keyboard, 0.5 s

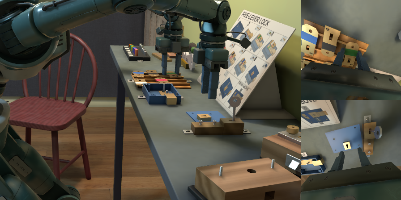R 172 350 1262, 1 100 0, 25 0 -97, 42. L 95 413 1729, 1 100 0, 95 -1 30, 37. Base. Camera 438, 2 29 96, 100 -5 0

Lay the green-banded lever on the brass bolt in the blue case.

L> a1 r15 s4 x11
